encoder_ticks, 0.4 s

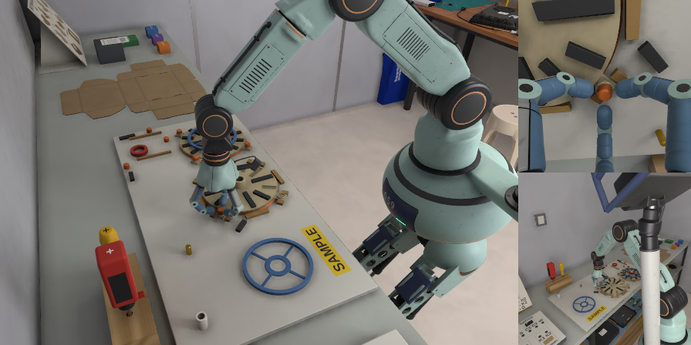R joints 6 33 95 3 41 -68, 505 -54 30, 1 1 -100, 50 87 1, 27, tips 0 -22 132, 18 10 132, -18 11 132. Torso joints 224. Base. Camera 644 650 678, -25 -76 -60, -95 32 0
2118,2427,3132,2078,2518,1271,27,0,-22,132,18,10,132,-18,11,132,224,0,0,2048

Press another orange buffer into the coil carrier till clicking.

2116,2402,3128,2068,2548,1281,27,0,-21,132,18,10,132,-18,10,132,224,0,0,2048
